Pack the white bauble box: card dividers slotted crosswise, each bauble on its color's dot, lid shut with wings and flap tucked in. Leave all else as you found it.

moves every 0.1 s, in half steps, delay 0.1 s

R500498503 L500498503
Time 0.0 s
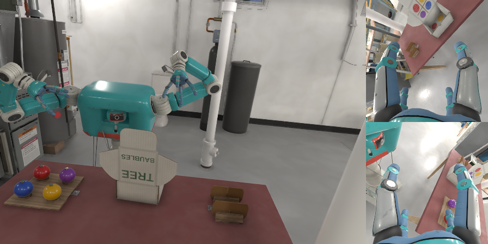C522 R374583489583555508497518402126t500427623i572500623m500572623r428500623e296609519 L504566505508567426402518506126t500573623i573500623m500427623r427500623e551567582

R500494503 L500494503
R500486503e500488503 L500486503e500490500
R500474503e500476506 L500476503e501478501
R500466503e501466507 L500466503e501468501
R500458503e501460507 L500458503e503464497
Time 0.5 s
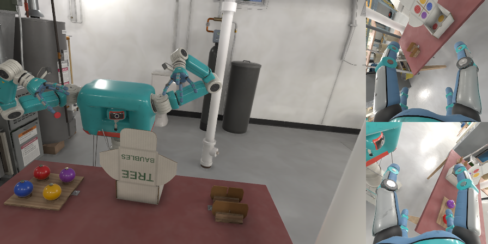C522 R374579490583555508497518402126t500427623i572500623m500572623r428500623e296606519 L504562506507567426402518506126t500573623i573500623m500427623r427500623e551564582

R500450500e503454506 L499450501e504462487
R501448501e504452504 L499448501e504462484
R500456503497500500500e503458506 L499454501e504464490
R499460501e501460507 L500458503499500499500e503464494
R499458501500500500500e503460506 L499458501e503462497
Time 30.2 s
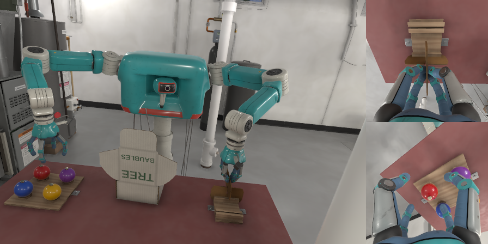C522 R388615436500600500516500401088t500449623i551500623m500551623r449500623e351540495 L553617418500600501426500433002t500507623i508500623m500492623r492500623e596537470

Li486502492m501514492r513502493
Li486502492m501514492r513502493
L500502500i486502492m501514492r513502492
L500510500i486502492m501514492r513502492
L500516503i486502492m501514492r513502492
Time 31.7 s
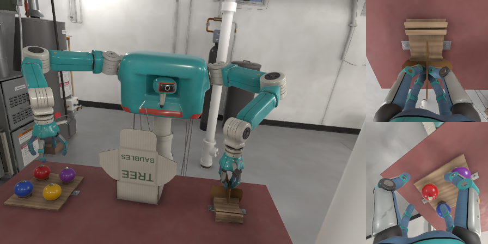C522 R388615436500600500516500401088t500449623i551500623m500551623r449500623e351540495 L553623417500600499426500433002t500507623i508500622m500492622r492500623e595541470

L501498504
L501474504
L501448501
L499428504500502500500
L490428507500508500500
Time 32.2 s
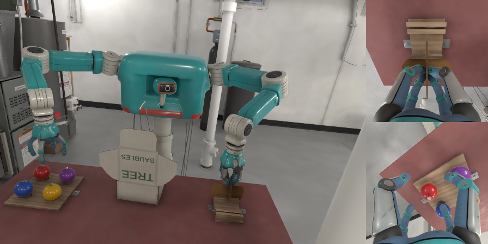C522 R389615436500600500516500401088t500449623i551500623m500551623r449500623e351541495 L553618418500600500426500433002t500507623i508500622m500492623r492500623e596538470

L482440507500516500500
L473460510500526500500
L467476512500534500500t500490494i486500491
L463486514501536501500
L462486515501536501500e482490490
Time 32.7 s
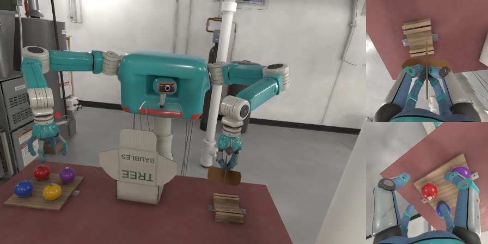C522 R388615436500600500516500401088t500449623i551500623m500551623r449500623e351540495 L548605420500600500414500449002t500507623i508500622m500492623r492500623e596532471

L462486515500536500500
L462486515500536500500
L463486514500536500500
L463488514500536500500
L462488515501536499500
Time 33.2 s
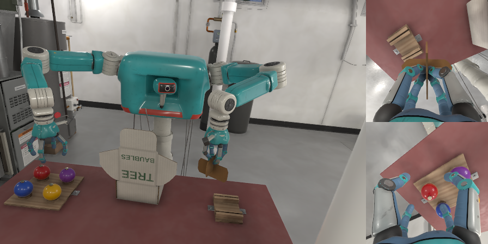C522 R388615436500600500516500401088t500449623i551500623m500551623r449500623e351541495 L537602423500600500402500481002t500507623i508500622m500492623r492500623e591530468

L462486515501536499500
L463486514500536500500
L463486514500536500500
L457486514500536500500
L449488514500536500500
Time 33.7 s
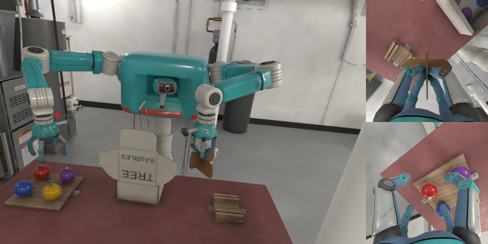C522 R388615436500600500516500401088t500449623i551500623m500551623r449500623e351541495 L527599427500600500401500516002t500507623i508500622m500492623r492500623e586530466

L439492512500536500500i485500491
L432492511500536500500
L422494509500536500500
L412496508500536500500
L404498508500536500500e417502484
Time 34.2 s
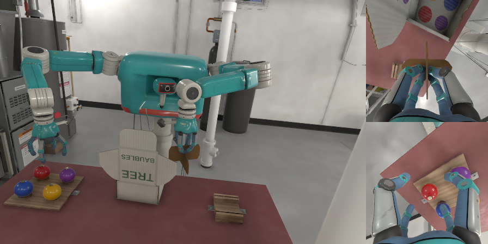C522 R388615436500600500516500401088t500449623i551500623m500551623r449500623e351541495 L509597430500600500413500549002t500507623i508500622m500492623r492500623e573530461

L400498506500534500500
L401498505500530500500
L409500505500528500500
L429500505500522500500
L450498504499516501500
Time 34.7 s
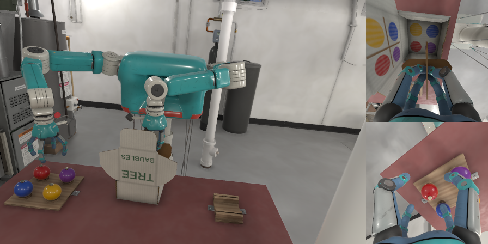C522 R388615436500600500516500401088t500449623i551500623m500551623r449500623e351541495 L480598431500600501433500575002t500507623i508500622m500492623r492500623e545533458

L476498501
L494498503i484500490
hold
L501496501
L500500500
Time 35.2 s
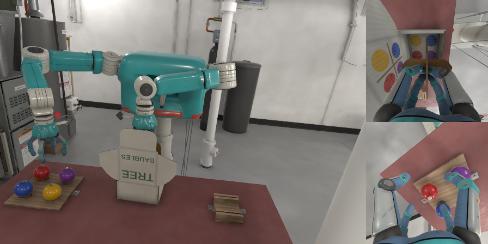C522 R388615436500600500516500401088t500449623i551500623m500551623r449500623e351541495 L476598431500600500437500578002t500507623i508500622m500492623r492500623e542533458

L499514493
L497532489
L499546490
L501550496500500503500
L504554501500500506500
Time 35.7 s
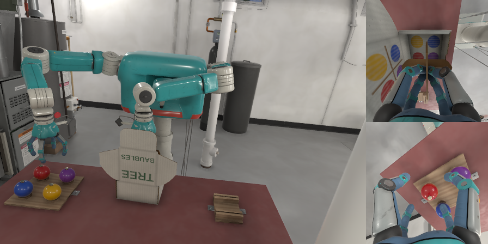C522 R388615436500600500516500401088t500449623i551500623m500551623r449500623e351541495 L475605429500600500437499578002t500507623i508500622m500492623r492500623e541538458

L506554503501502507500
L506550503500502506500
L504544501500500506500
L503532503500500506500
L504524501500500506500
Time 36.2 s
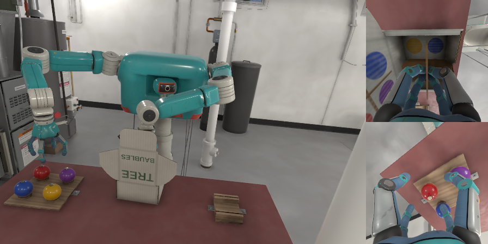C522 R388615436500600500516500401088t500449623i551500623m500551623r449500623e351541495 L476619429494600501437496578002t500507623i508500622m500492623r492500623e543547458

L504520501500500506500
L504516501500500506500
L503508503
Lt500491495i483500489m501513492
hold
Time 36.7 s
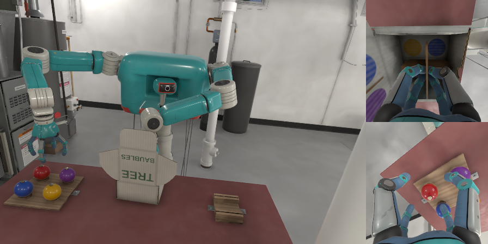C522 R388615436500600500516500401088t500449623i551500623m500551623r449500623e351541495 L477624429490599501438493578002t500507623i508500622m500492622r492500622e546550458

hold
L501498501500500500500
hold
hold
hold
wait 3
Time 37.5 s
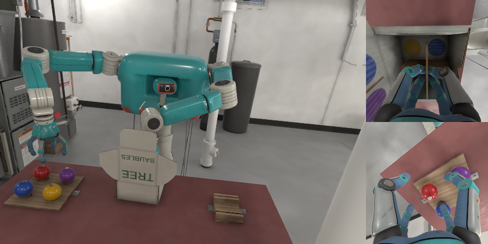C522 R388615436500600500516500401088t500449623i551500623m500551623r449500623e351541495 L477624429489599501438493578002t500507623i508500622m500492622r492500622e546550458

hold
Lt500494497i487500492m501509495r509500495
Lt500498499i496500498m500503499r503500499
Lt500501500i501500500m500499500r499500500
Lt500502500i502500500m500498500r498500500
Lt500503500i503500500m500497500r497500500
Lt500505500i504500500m500496500r496500500
L499496501t500505500i505500500m500495500r495500500
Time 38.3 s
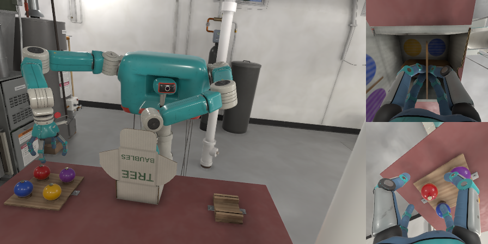C522 R388615436500600500516500401088t500449623i551500623m500551623r449500623e351541495 L477625429490599501438493578008t500511623i511500623m500489623r489500623e546550458

Li505500500m500495500
Li502500500m500498500
Lr499500500
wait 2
L501496501
L503488503
L503480503501500499500
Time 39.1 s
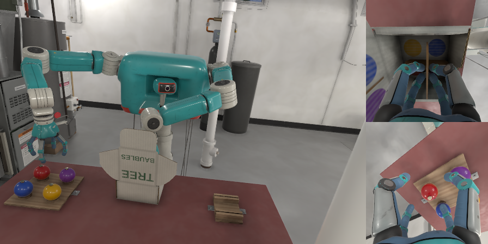C522 R388615436500600500516500401088t500449623i551500623m500551623r449500623e351541495 L477624429490599501438493578016t500515623i515500623m500485623r485500623e546550458

L503476503500500494500
L503476500499500490500
L501476501497500486500
L501480501497498486500i500500501
L500488503
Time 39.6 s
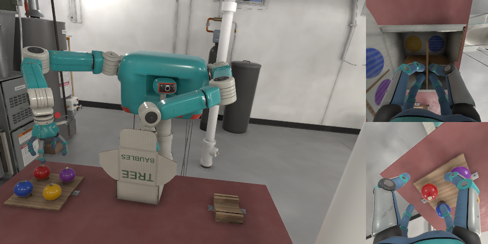C522 R388615436500600500516500401088t500449623i551500623m500551623r449500623e351541495 L478619429496600500437497578016t500515623i515500623m500485623r485500623e543546458

L500496503500500497500
hold
hold
Lt500494500i494500500m500504501r504500501
L500498500
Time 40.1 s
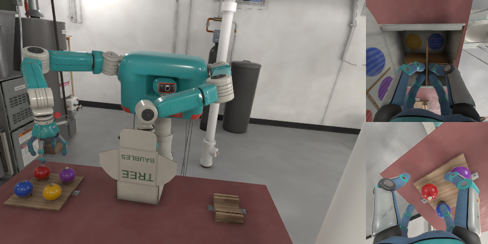C522 R388615436500600500516500401088t500449623i551500623m500551623r449500623e351541495 L478618429500600500437500578016t500515623i515500624m500485623r485500623e541545458

L500500500t500494500i494500500m500505500r505500500
Lt500494499i493500499m500506499r507500499
L500500503t500499499i494500499m500506499r506500499
L500502503i499500499m500506500r506500500
L501508501m500505500r506500500
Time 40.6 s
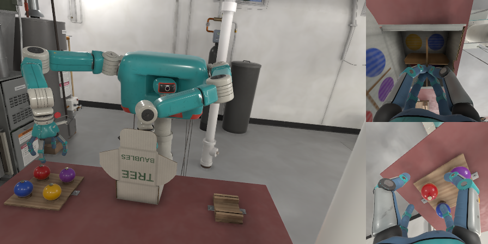C522 R388615436500600500516500401088t500449623i551500623m500551623r449500623e351541495 L478618429500600500437500578004t500509623i509500624m500492623r492500624e541545458

L500514503t500495497i491500495m500506496r507500496
L494512503t500493497i488500494m500508494r509500494
L491508503m500508494
L490504501t500494497i489500494m500510494r510500493
L491506503t500494497i488500494m500511494r512500493
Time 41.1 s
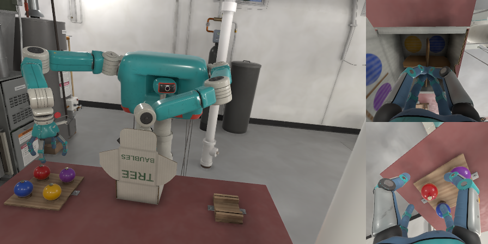C522 R388615436500600500516500401088t500449623i551500623m500551623r449500623e351541495 L476621429500600500437500578001t500507622i506500623m500493623r493500624e540547458

L494508503t500493496i487500493m500512493r513500492
L496512501t500492496i486500492m500514492r514500492
L499508501t500491495i484500491m500515491r515500491
Lt500490494i483500489m500516489r517500489
Lt500489493i482500488m500517488r518500488
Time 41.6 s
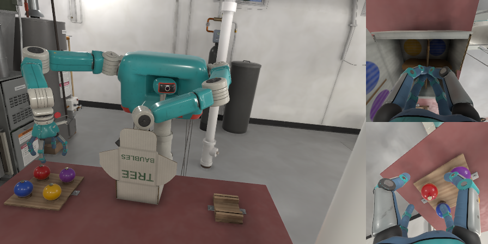C522 R388615436500600500516500401088t500449623i551500623m500551623r449500623e351541495 L475624429500600500437500578000t500507622i506500623m500493623r493500623e538549459

Lt500488493i481500487m500518488r519500487
L501500501t500488492i480500486m500520487r520500486
L501506501t500487492i479500485m500521486r521500485
L501510501t500486491i477500484m500522485r522500484
L501516501t500485490i476500483m500523483r523500483
L501522501t500484490i475500482m500524482r524500482
L501526501t500484489i474500480m500525481r525500481
L501528501t500483488i473500479m500526480r526500480
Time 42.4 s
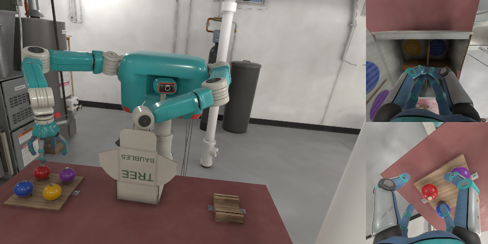C522 R389615436500600500516500401088t500449623i551500623m500551623r449500623e351541495 L475624429500600500437500577000t500506622i506500623m500493623r493500623e538549459

L501530501t500482488i472500478m500527479r527500479
Lt500481487i471500477m500528478r528500478
L501532501t500481486i471500475m500529476r529500476
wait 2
L500500500
L501498501
L501488501
L503474506
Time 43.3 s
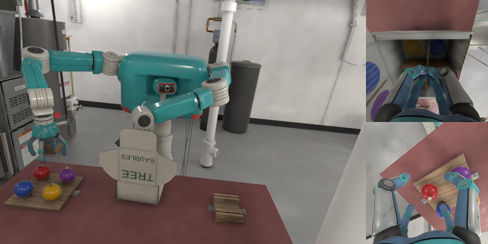C522 R388615436500600500516500401088t500449623i551500623m500551623r449500623e351541495 L475624429500600500437500578000t500506622i506500623m500493623r493500623e538549459

L501476501
hold
hold
L500496503
hold
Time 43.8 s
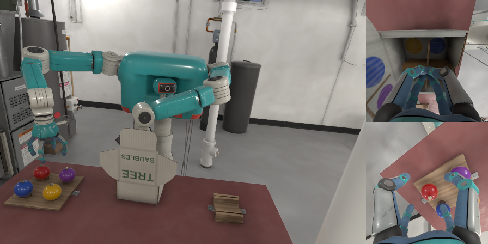C522 R388615436500600500516500401088t500449623i551500623m500551623r449500623e351541495 L475621429500600500437500578000t500506622i506500623m500493623r493500623e539547459

L499502501500498500500
L499508501500496500500
L499512501500496500500
L499510501500496500500
L499504501
